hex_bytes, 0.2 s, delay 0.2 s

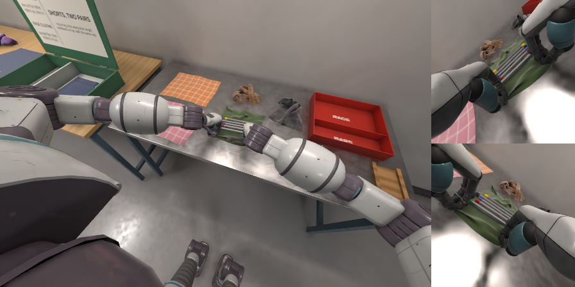R 151 652 421, 0 100 3, 21 -3 98, 0, tips 21 58 149, 30 68 153, 6 68 152. L -8 651 479, 1 100 1, -53 2 -85, 0, tips 22 -54 150, 29 -70 154, 5 -66 152. Base. Head 24 57. Camera 671, 0 84 54, 100 0 0

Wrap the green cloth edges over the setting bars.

7F184A79B800800800FFF8008008007FD7F17FD8008008007F67C3793800800800FFF800800800800800800800800800800800800800800
